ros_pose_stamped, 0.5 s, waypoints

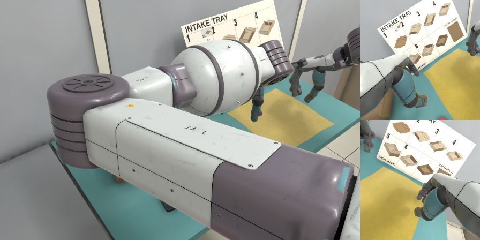R 574 -443 54, 1 10 -100, 100 -10 0, 25, tips 21 36 153, 30 81 155, 6 81 155. L 619 -193 102, -5 -9 -99, -97 25 2, 46, tips 20 -13 151, 21 -103 153, 8 -54 93. Base. Camera 164 459 710, 58 -50 -65, -66 -75 -1
right_pose: {position: {x: 0.5737, y: -0.4429, z: 0.0544}, orientation: {x: -0.741, y: -0.670, z: -0.037, w: 0.033}}
right_gripper: {position: 0.0249}
right_thumb: {thumb_x: 0.0213, thumb_y: 0.0356, thumb_z: 0.1529}
right_index: {index_x: 0.0300, index_y: 0.0811, index_z: 0.1549}
right_middle: {middle_x: 0.0058, middle_y: 0.0807, middle_z: 0.1548}
left_pose: {position: {x: 0.6192, y: -0.1934, z: 0.1015}, orientation: {x: 0.611, y: -0.790, z: 0.023, w: 0.047}}
left_gripper: {position: 0.0455}
left_thumb: {thumb_x: 0.0195, thumb_y: -0.0126, thumb_z: 0.1513}
left_index: {index_x: 0.0213, index_y: -0.1027, index_z: 0.1527}
left_middle: {middle_x: 0.0081, middle_y: -0.0543, middle_z: 0.0934}
base: {forward: 0.0000, left: 0.0000, turn_left: 0.000}

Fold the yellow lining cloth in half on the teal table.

right_pose: {position: {x: 0.5743, y: -0.4425, z: 0.0534}, orientation: {x: -0.740, y: -0.670, z: -0.036, w: 0.033}}
right_gripper: {position: 0.0254}
right_thumb: {thumb_x: 0.0214, thumb_y: 0.0355, thumb_z: 0.1526}
right_middle: {middle_x: 0.0058, middle_y: 0.0813, middle_z: 0.1543}
left_pose: {position: {x: 0.6019, y: -0.2318, z: 0.0524}, orientation: {x: 0.676, y: -0.735, z: 0.030, w: 0.040}}
left_gripper: {position: 0.0451}
left_thumb: {thumb_x: 0.0195, thumb_y: -0.0127, thumb_z: 0.1513}
left_middle: {middle_x: 0.0081, middle_y: -0.0542, middle_z: 0.0932}
